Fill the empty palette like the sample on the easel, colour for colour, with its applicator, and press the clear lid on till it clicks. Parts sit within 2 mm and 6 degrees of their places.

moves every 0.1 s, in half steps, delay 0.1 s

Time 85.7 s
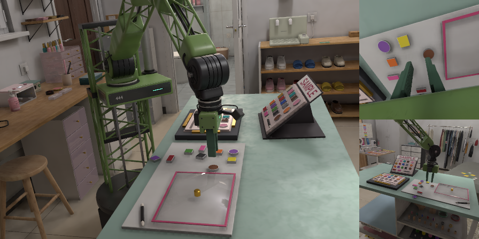C520 R515615476500600500478500402030e476486563

R500508485
R499504496
hold
hold
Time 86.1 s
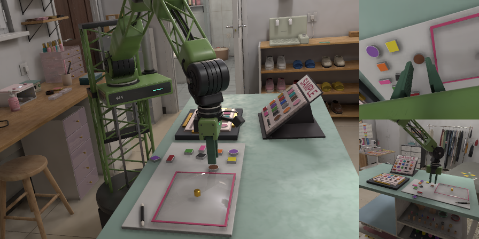C520 R515617471500600500478500402030e476490560

R500510500502502499509
R500518500
R500522500
R500518500
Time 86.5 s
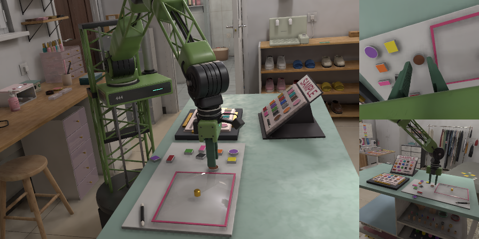C520 R515619471500600501477501403039e476492559

R500518500
R498518501
hold
R500502500
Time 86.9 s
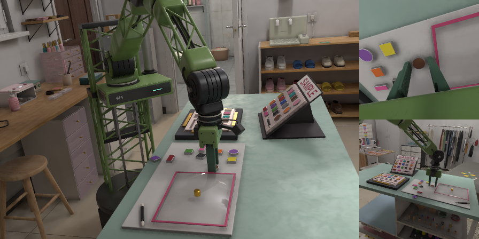C520 R514623471500600501478501403039e476494558

hold
hold
R500502500500500500461
hold
R500500500
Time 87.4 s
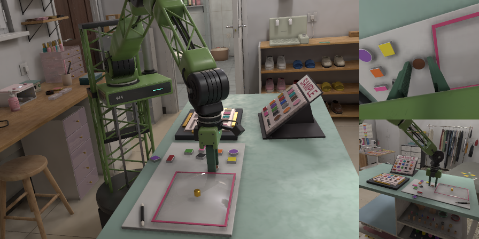C520 R515623471500600501478501403036e476494558

hold
hold
hold
R500498500
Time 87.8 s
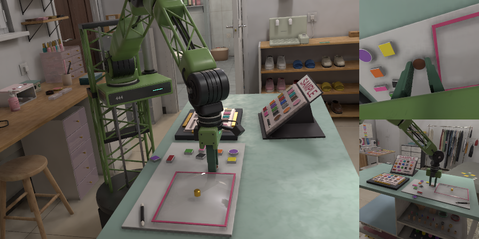C520 R515623471500600501478501403028e476494558

R500486500
R499472504
R498460528
R496458553
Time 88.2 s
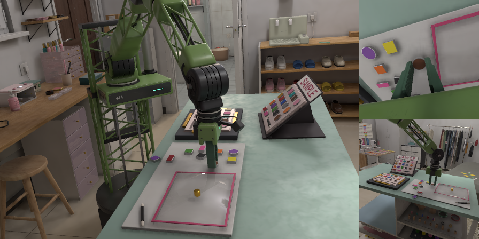C520 R514620472500600500477501403028e476492559

R495466576
R495484591
R495494597
R493496600
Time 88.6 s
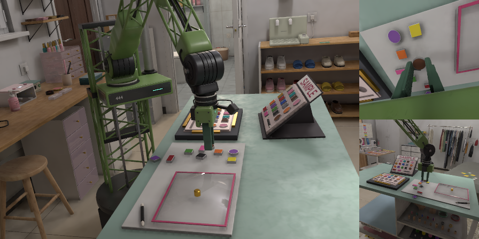C520 R513614490500600500478500403028e475478569

R493498600
R495498599
R493500600
R493500598
